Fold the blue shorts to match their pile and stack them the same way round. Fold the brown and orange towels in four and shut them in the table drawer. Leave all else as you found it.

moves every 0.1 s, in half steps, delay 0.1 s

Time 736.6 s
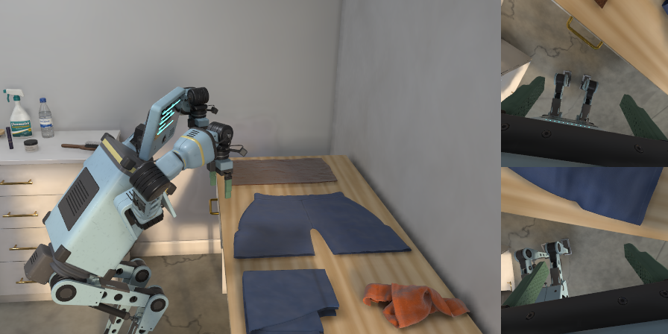C523 R477692653500600501548500412110e426659598 L449685750501600500548499412110e405666801

hold
R500496500 L500496500
R498488500e507496493 L498486500e498488498
R498476500e510486489 L496476497e496476497
R498466498e507472491 L498466498e493464495
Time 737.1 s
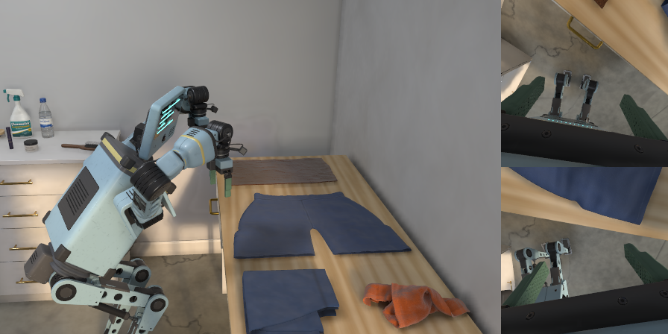C523 R476689653500600501548500412110e427657597 L449681749501600500548499412110e404664801

R498458498e505464493 L498458500e493460493
R500448500500500498500e505458497 L500448500500500498500e491454491
R500448500e504456499 L500448500e492454489
R500456500e502458498 L500454500e491456491
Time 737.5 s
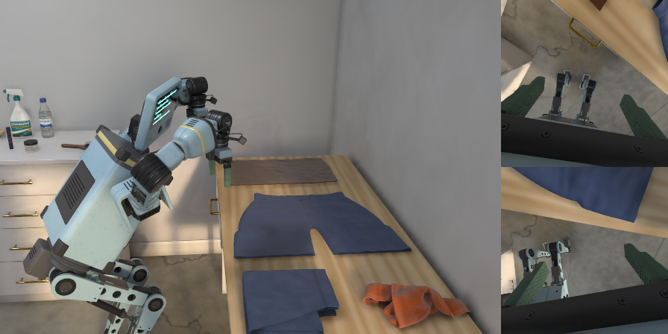C523 R476678652501600501548500412110e428648597 L448671749502600500548499412110e403654799

R500462500e502460498 L500462500e493460493
R502464500e502460498 L500464500e493460495
R500462500e502460498 L500462500e493460493
R500458500e502460500 L502458500e493460493
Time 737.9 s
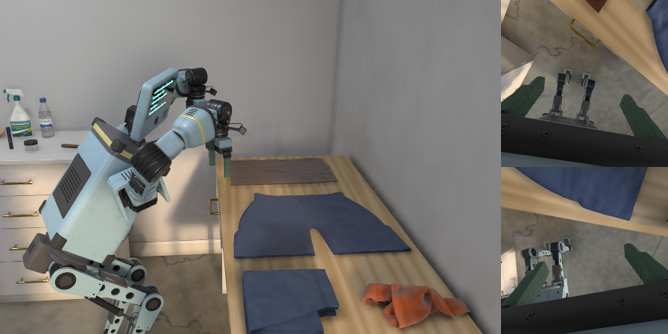C523 R476670652501600501548500412110e428640596 L448662749502600500548499412110e401645797

R500460500e502460500 L502460500e495460493
R500460500e500460500 L500460500e495460493
R500462502e502462500 L500464500e495462495
R500460500e502462500 L500462500e495460495
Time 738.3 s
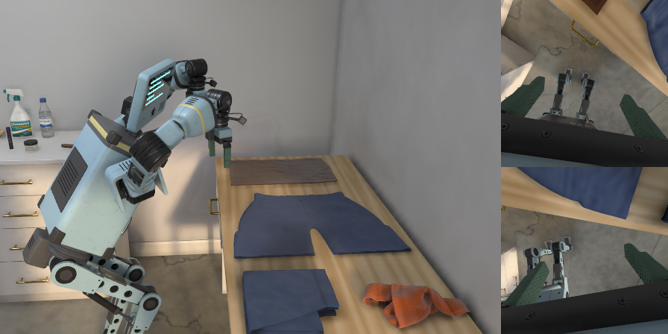C523 R476661652501600501548500412110e428631596 L448653749502600500548499412110e400636796

R502462500e502460500 L500460500e495458493
R502458500e500458502 L500458500e495458493
R500458500e500458502 L502458500e495458493
R500458500e502460500 L502458500e495458493
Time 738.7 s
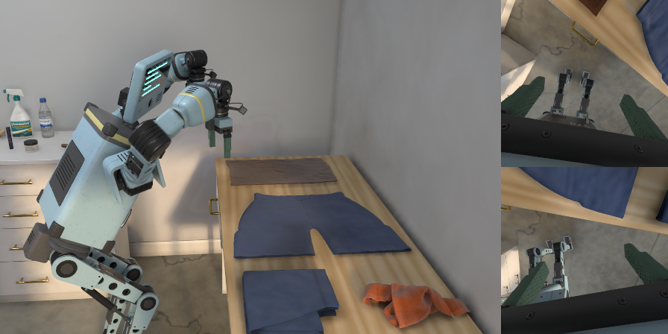C523 R476652652501600501548500412110e428622596 L449644749502600500548499412110e398627795

R500458500e504460501 L500458500e495456493
R502460500e504460501 L500460500e495458495
R502466500500500502500e504462499 L502466502500500502500e496462497
R502476502e505468497 L502478502e498468502
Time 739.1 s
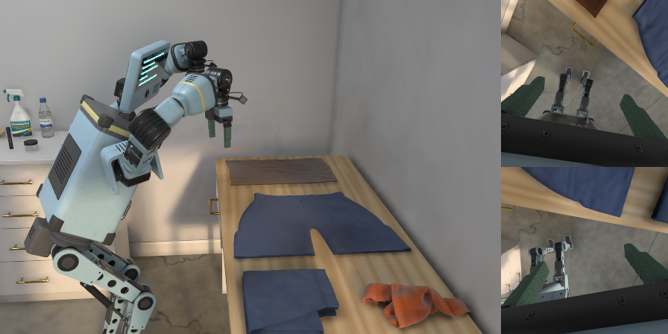C523 R476643653501600501548500412110e429614596 L449636750501600500548499412110e397618793

R502490502e504484499 L502490500
Re504498499 L502498500
hold
hold
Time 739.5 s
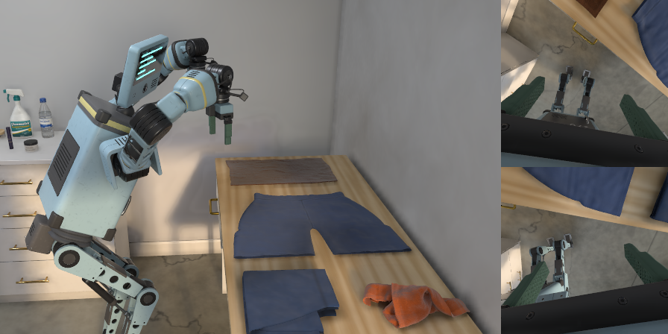C523 R477642653500600501548501412110e430612596 L449635750501600500548500412110e397616794

hold
hold
B502497497
B507492491
B512486484
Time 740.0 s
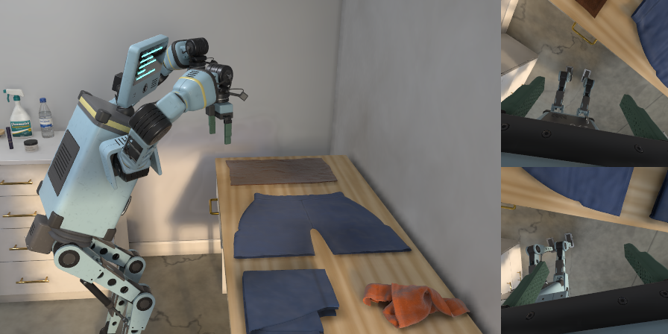C523 R477642651500600501547500412110e430612594 L451634748501600500547499412110e400616793

B516480477
B519475472
B523471467
B526468463
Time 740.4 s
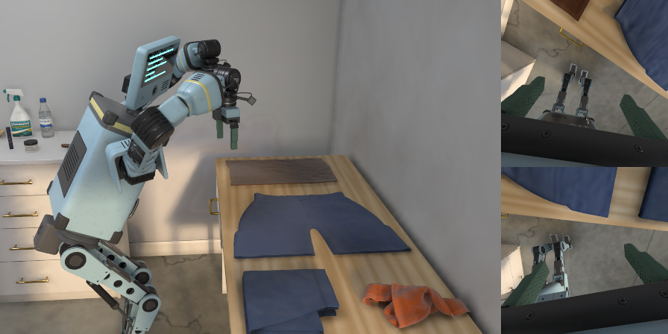C523 R485642636500600501540500408110e434612583 L467634735501600500540499408110e420616783

B527465460
B528464459
B529463458
B529463459
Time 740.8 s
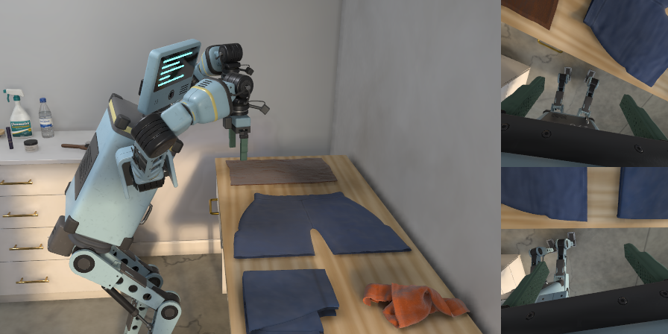C523 R495642612500600501528501404110e437612566 L489635712501600500528500404110e448616766

B527464460
B526467462
B524470465
B521474470
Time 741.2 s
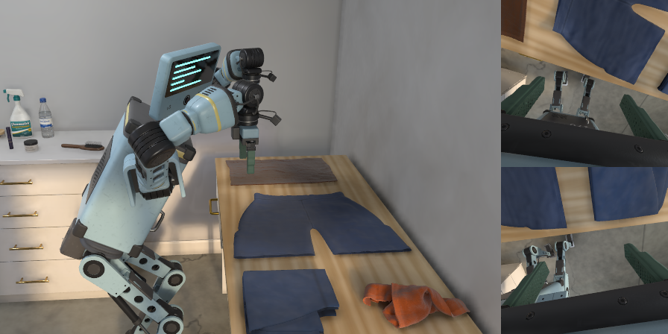C523 R501642588500600501517501401110e438612550 L507635688500600500517500401110e472616747

B517479476
B513484482
B508489488
B503495494
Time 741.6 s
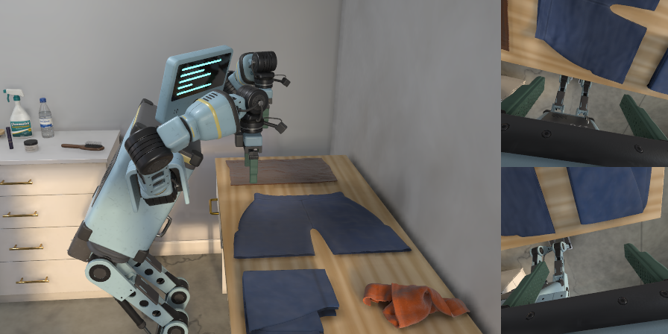C523 R503642576500600501511501401110e438612541 L515635676500600500511500401110e484616736

hold
hold
hold
hold
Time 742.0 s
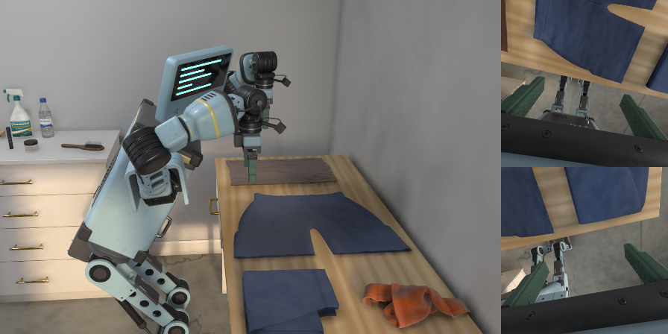C523 R503642576500600501511500401110e438612541 L514634676501600500510499401110e484616736

hold
hold
hold
R500500500
hold
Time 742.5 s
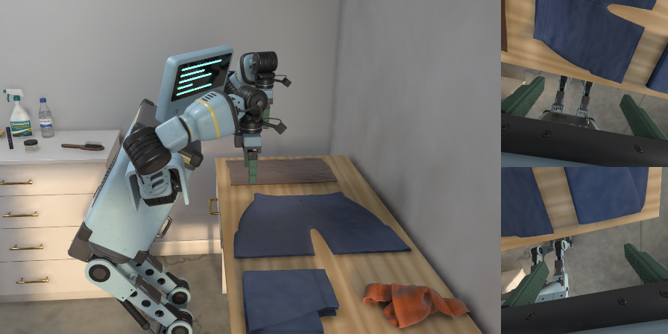C523 R503642576500600501511501401110e438612541 L515634676501600500510500401110e484616736

hold
B506500500
B519500500
B535499500
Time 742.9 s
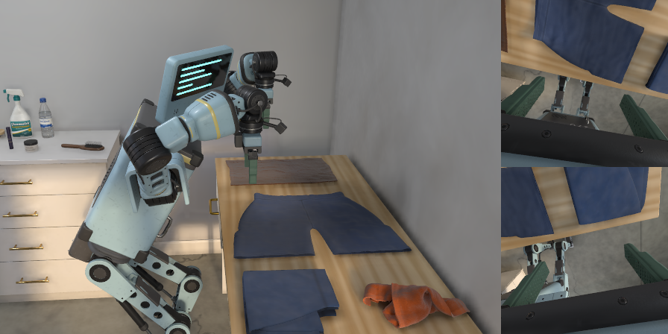C523 R504642576501600501511501401110e441612541 L516634676501600500510500401110e487616736

B548499499
B555499499
B557499500
B555499500
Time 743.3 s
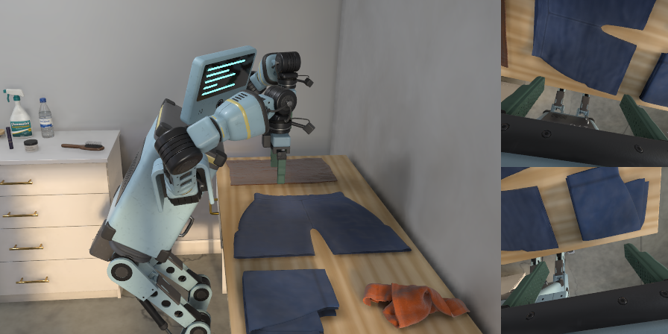C523 R529642578500600501511501401110e463612543 L541635678501600500510500401110e510616738

B547500499
B535500499
B519500500
hold
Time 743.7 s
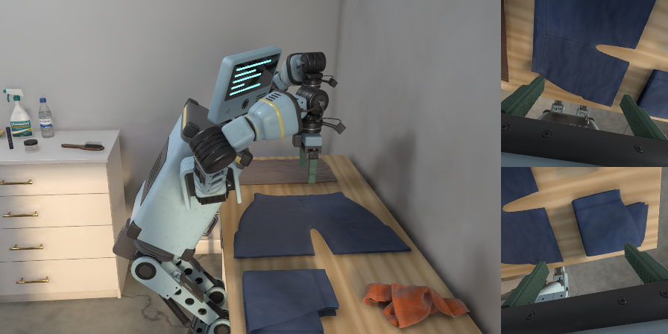C523 R546642579500600501511501401110e479612545 L558635679500600500510500401110e526616740

hold
hold
hold
hold
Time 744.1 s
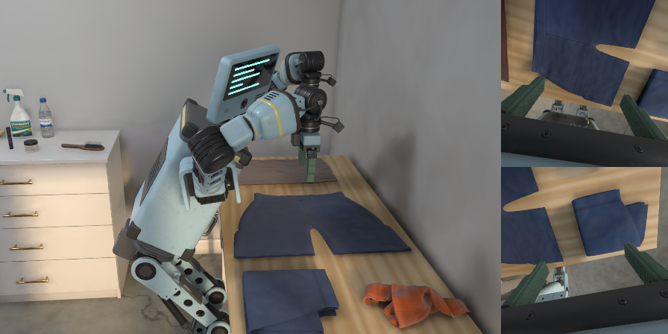C523 R543642579501600501511501401110e478612545 L555634679501600500510500401110e525616740

hold
hold
hold
hold
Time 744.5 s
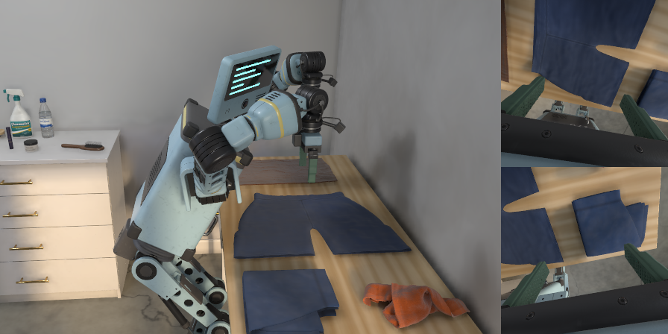C523 R544642579500600501511501401110e479612545 L556634679501600500510500401110e525616740

hold
hold
R501500496500502500500
R502502486502504498500
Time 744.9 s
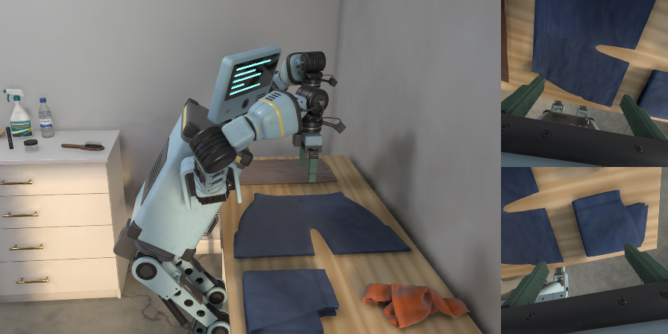C523 R544642579500600501510501401110e479612545 L556634679501600500510500401110e525616740

R504506476505506497500
R503510466507510495500
R505514458509514493500e484532475
R507518453511516492500e482538471
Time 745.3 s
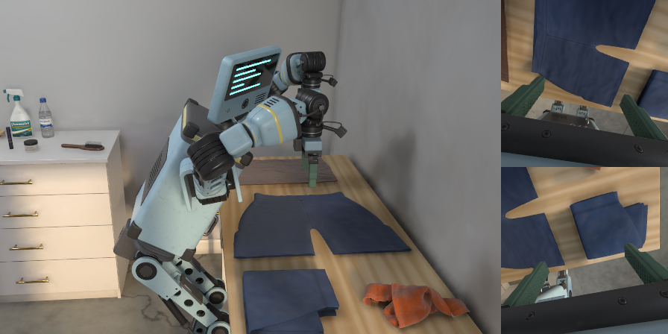C523 R545644572504600506503506400110e476617540 L556635679501600500510500401110e525616740

R510524447513516492500e485546467
R513534445515518492500e489554466
R517542444515518494500
R521550445517518495500
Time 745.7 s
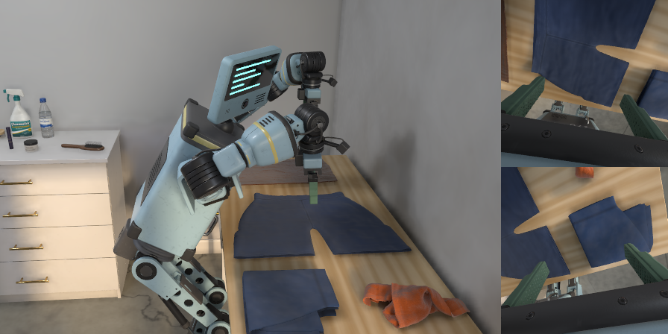C523 R548651560511598516491517402110e474629533 L556635679501600500510500401110e525616740

R524558449517518495500
R531568458517516495500
R539574470517514497500e524582475
R549578485516510499500e535584481
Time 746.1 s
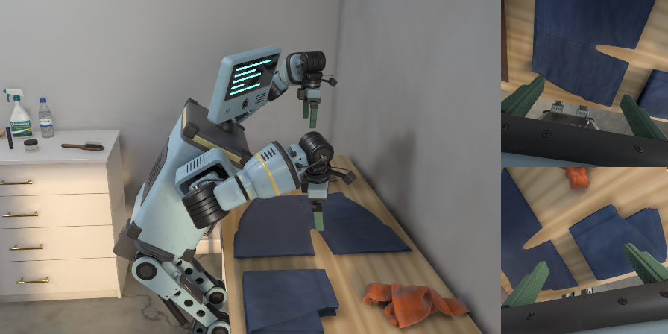C523 R554665551517595527480531407110e476647526 L556634679501600500510499401110e525616740

R557580501514508500500e551588488
R564580518512504500500e559580495
R569574535510500500500e566574504
R575570552508498501500e577566512
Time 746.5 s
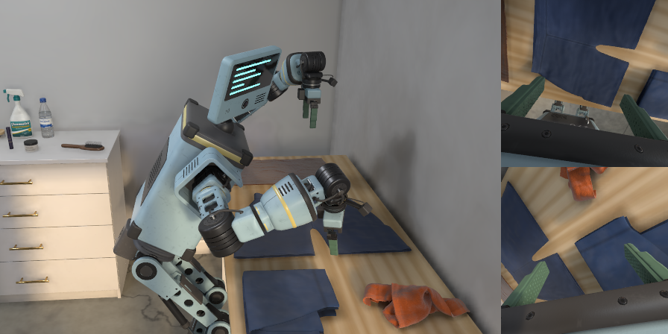C523 R568682554518591537477540411110e489665525 L556634679501600500510500401110e525616740

R579560567502496500500e585556523
R581546579498492498500e586538530
R579538589495490495500e586526536
R574524597491488495500e590516544
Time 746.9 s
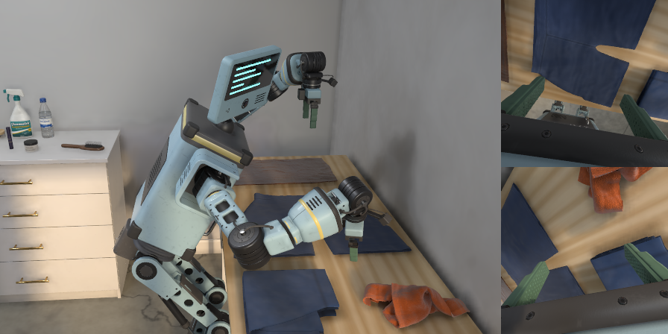C523 R587693574517591537483540410110e508674532 L556635679501600500510500401110e525617740

R571514602487486492500e589502550
R565504601485488492500e579488551
R558494598483488489500e575480554
R552486595480488487500e566476555
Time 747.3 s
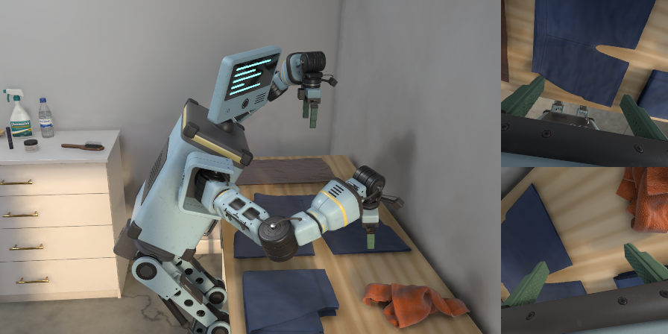C523 R599694593519594529493531405110e526672543 L556634679501600500510500401110e525616740

R547482588480488485500e558468554
R540478579480490485500e554464555
R534476570480490485500e545464552
R527476563480492485500e535464546
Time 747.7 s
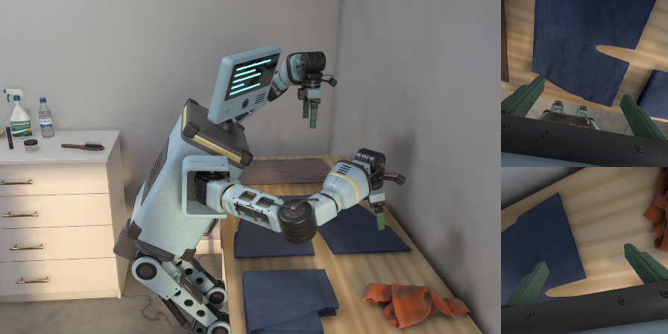C523 R608690611527595516504516401110e538665555 L556634679501600500510500401110e525616740

R524474554482494485500e530462543
R519478546486494488500e524466538
R515478535487494490500e517472531
R510484526489496490500e511478522
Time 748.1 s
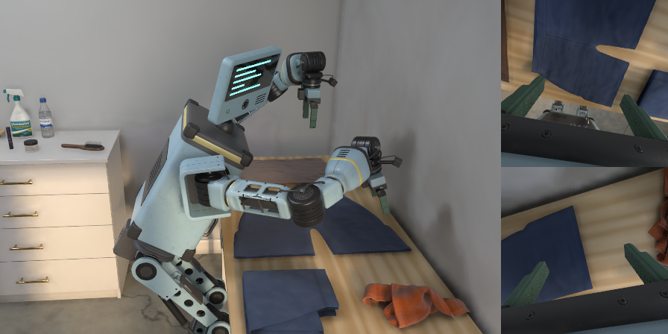C523 R612685621536593507509504400110e543658564 L556635679500600500510500401110e525617739

R507488519493498493500e506482513
R504494511
hold
hold
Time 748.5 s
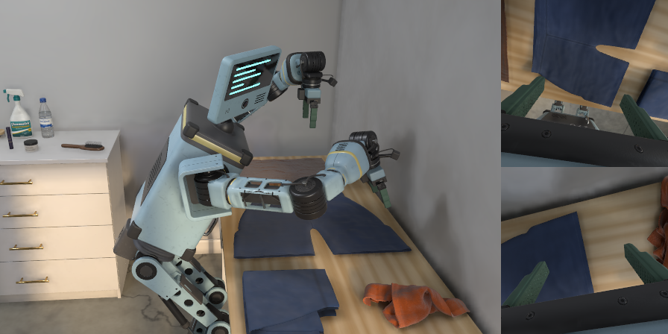C523 R613683624538592504510500401110e544655566 L556635679501600500510500401110e525616740

hold
R507514505500500500495 L513530518500500498495
R515530510500500500491 L527560537501500494491
R518538513 L535574546501500494500
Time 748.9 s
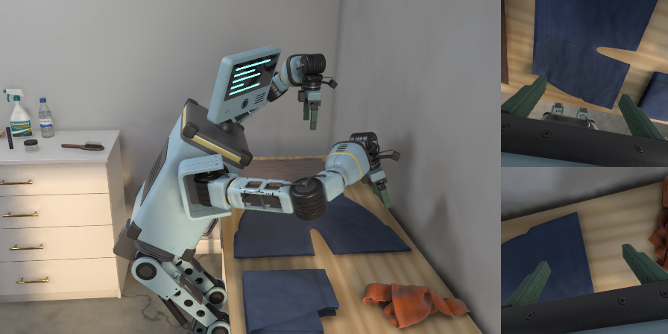C523 R615686625538592504510500401101e545657567 L559641683503600500510500401101e527620745

R518536513500500500495 L534572544501500494495
R517534511 L532570541501500494500
R517534509500500498496 L530570541499500494496e507534548
R519534511 L532570541499500494500
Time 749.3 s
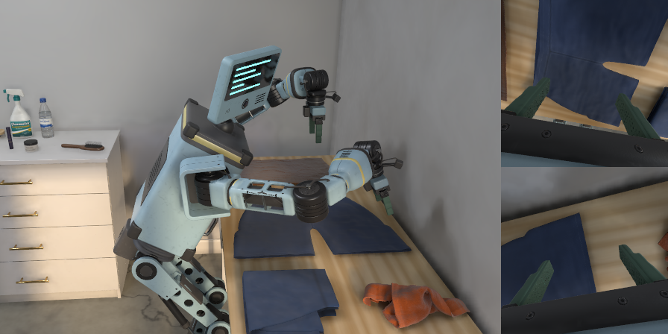C523 R619694627539592504510500401092e547660569 L566656692507600500510500401092e529628756

R518536513500500500495 L532570541501500492495
R519534511 L532572541501500492500
R517536511498500500496 L534572544501500494496
R517534511 L532570541501500494500
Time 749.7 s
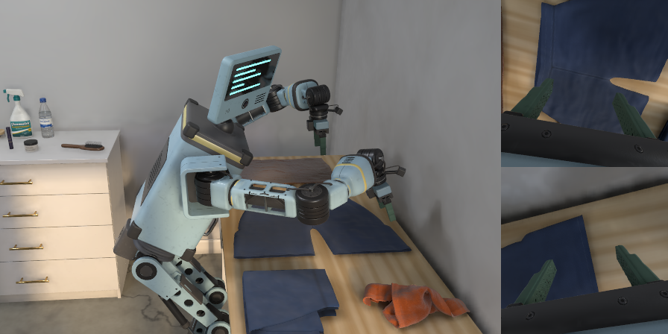C523 R623702630539592504510500400083e549664573 L573672701512599501510500401083e530637766

R516534513500500500496 L532570541501500494496
R517534511 L532570541501500494500e492534537
R519534511500500500495 L532570541501500494495
R517534511 L532570543501500492500
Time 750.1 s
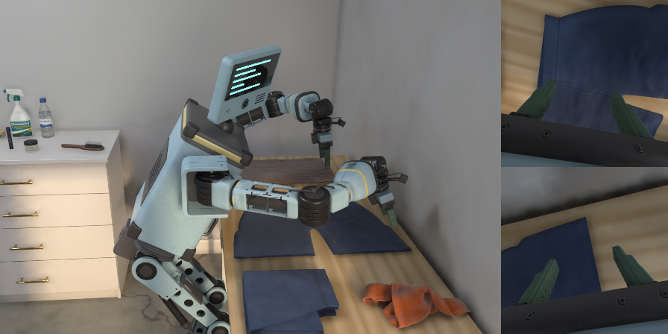C523 R626709632538592504510500400074e550667577 L580688710517599502510500401074e529645773

R517534511500500500496 L532570543501500492496
R519534511e507508519 L532570541499500494500
R517536511500500498495 L532572541499500494495
R516534513 L532572541501500492500
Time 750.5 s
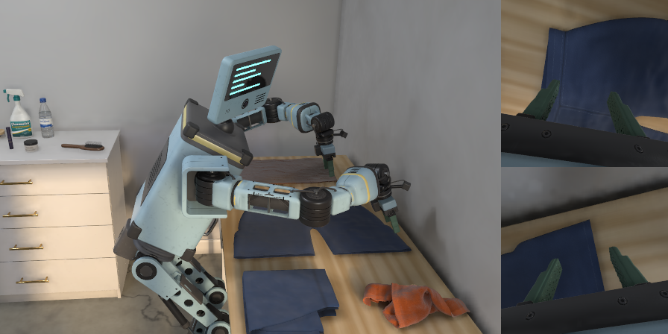C523 R630717635539592504510500400065e552670581 L587703720522598502510500401065e527654779

R517534511500500500495 L532572541501500492495
R519534511 L532570541501500494500
R519534511500500500496 L532570541501500494496
R516534513 L534570542501500492500e492528513
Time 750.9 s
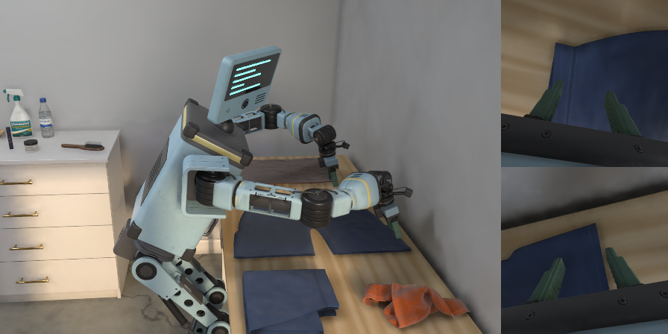C523 R634724637538592504510500400056e553674586 L594719729526596503510500401056e526663782

R515532510 L530566539501500494500
R509520507 L518540525501500496500
hold
R500498500 L500500500
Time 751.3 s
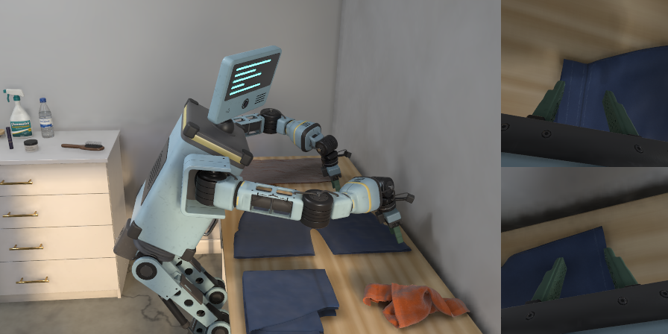C523 R636729639539592504510500400056e554676590 L599728735529596503510500401056e525666784

hold
R502502500 L500502500
R506510501 L504510499
R510518502 L506520499
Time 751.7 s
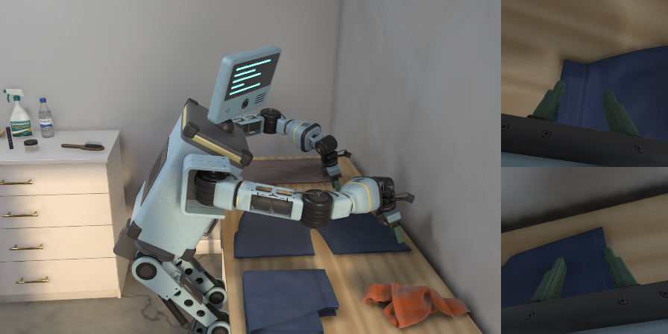C523 R637729639539592504510500400056e554676590 L599729735529596503510500401056e525667783

R512522502 L508526499
R514522502 L510524500
R514522504 L510524500
R512520504 L508524501
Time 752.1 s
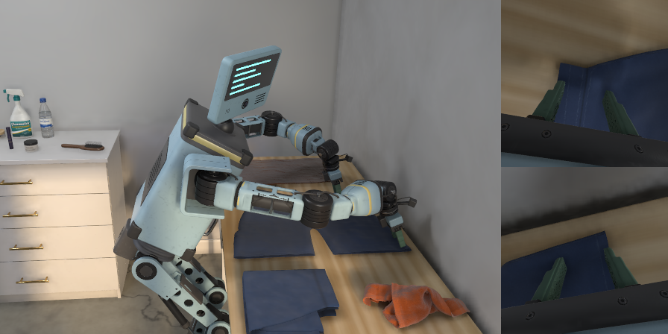C523 R639734640539592504510500400056e554679594 L601734734529596503510500400056e527669782

R506512501 L506516501
R502504500
hold
hold
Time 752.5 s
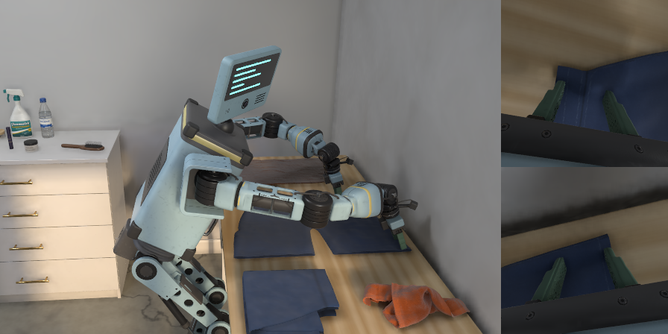C523 R640736640539592504510500400056e554679596 L601736734529596503510500401056e527670781

R500506500 L500506500
R500508500 L500510500
R500506500
R502504500
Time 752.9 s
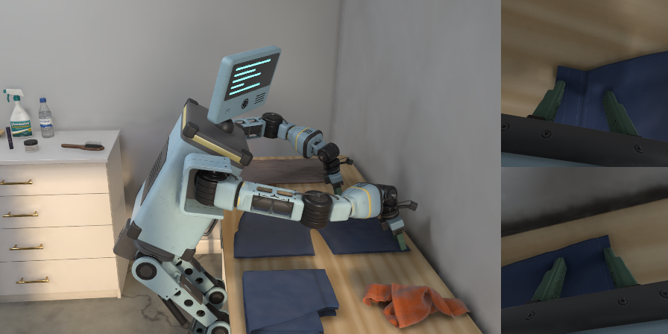C523 R640737640539592504510500400056e554680596 L601736735530595504510501401056e527671781

hold
hold
R499504504500498500490 L501508496498500500490
R501504508500498500490 L501506492498500500490
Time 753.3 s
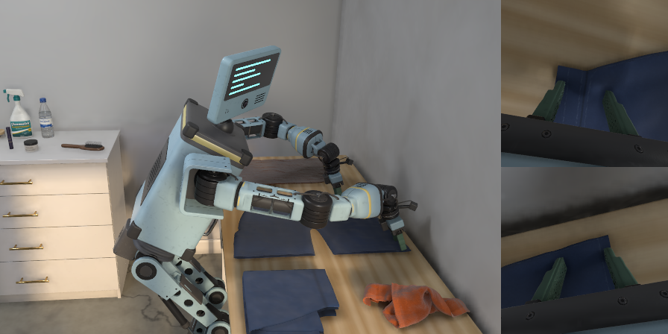C523 R640737640539592504510500401056e554680596 L601736734530595503510500401056e527671781

R500504510500500500490 L500506490500500502490
R501504508500500500490 L500506490500500502490
R500504510500500500490 L502506488498500500490
R499502508498500502490 L502506490498500500490
